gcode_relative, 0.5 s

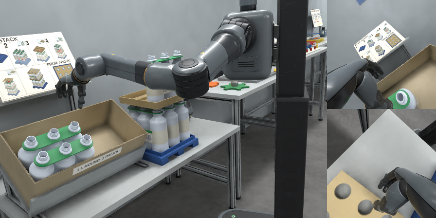R 520 -503 71, 66 -26 -71, -66 26 -71, 32, tips 17 23 124, 26 71 125, 6 71 125, -13 40 67. L 654 357 419, 37 -18 -91, -84 35 -41, 69, tips 16 -4 123, 27 -89 124, 6 -89 124, -16 -89 121. Base. Camera -71 1255 669, 36 -89 -28, -93 -35 -9

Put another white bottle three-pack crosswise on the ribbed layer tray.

T1 G91 G1 X0.0 Y0.0 Z0.0 A0.0 B0.0 C0.0 S31.5
T2 G91 G1 X46.6 Y64.1 Z-68.4 A-0.2 B-4.9 C1.3 S69.8
